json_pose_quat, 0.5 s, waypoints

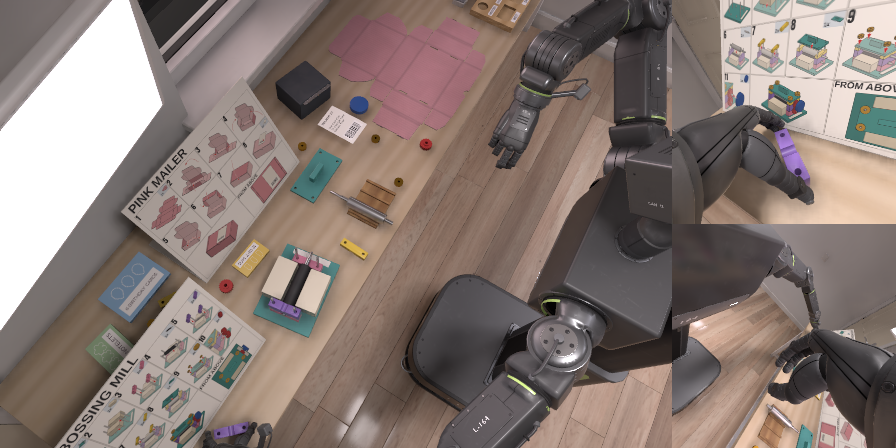R 303 -84 372, 0 -1 -100, -13 99 -1, 22, tips 13 22 105, 20 57 106, 5 57 105, -8 34 56, -18 33 50. L 510 642 34, 37 -37 -85, -71 -71 0, 81, tips 13 11 103, 20 -89 104, 5 -89 105, -8 -34 55, -17 -32 50. Base. Camera 348 515 1178, 19 -34 -92, -85 -53 2
{"right": {"position": [0.303, -0.084, 0.372], "rotation": [0.001, 0.064, -0.998, 0.003], "gripper": 0.022, "thumb": [0.013, 0.022, 0.105], "index": [0.020, 0.057, 0.106], "middle": [0.005, 0.057, 0.105], "ring": [-0.008, 0.034, 0.056], "little": [-0.018, 0.033, 0.050]}, "left": {"position": [0.510, 0.642, 0.034], "rotation": [0.104, 0.889, -0.369, 0.251], "gripper": 0.081, "thumb": [0.013, 0.011, 0.103], "index": [0.020, -0.089, 0.104], "middle": [0.005, -0.089, 0.105], "ring": [-0.008, -0.034, 0.055], "little": [-0.017, -0.032, 0.050]}, "base": [0.000, 0.000, 0.000]}

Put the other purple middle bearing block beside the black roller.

{"right": {"position": [0.303, -0.085, 0.371], "gripper": 0.023, "thumb": [0.013, 0.023, 0.105], "index": [0.020, 0.056, 0.106], "middle": [0.005, 0.057, 0.106]}, "left": {"position": [0.510, 0.642, 0.026], "rotation": [0.104, 0.890, -0.367, 0.248], "thumb": [0.012, 0.008, 0.104], "index": [0.020, -0.088, 0.105]}, "base": [0.000, 0.000, 0.001]}
